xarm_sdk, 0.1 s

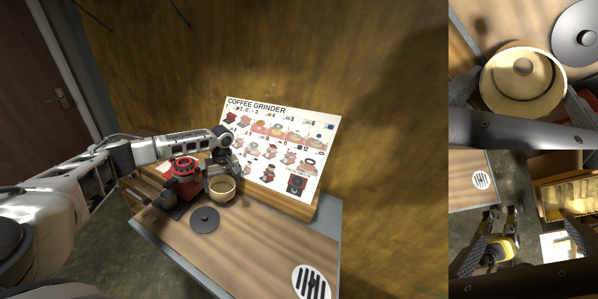R 301 -278 541, 0 0 -100, 0 -100 0, 110. L 507 284 92, 0 0 -100, -74 67 0, 110. Base. Camera 117 45 548, 72 43 -54, 51 -86 0
right.set_servo_cartesian([301.3, -278.0, 541.2, 180.0, 0.0, 0.0])
right.set_gripper_position(850)
left.set_servo_cartesian([506.6, 283.8, 91.8, 179.8, 0.0, -132.0])
left.set_gripper_position(850)
base.move(0.0, 0.0, 0.0)

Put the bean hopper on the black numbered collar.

left.set_servo_cartesian([506.7, 283.8, 86.1, 179.8, 0.0, -131.9])
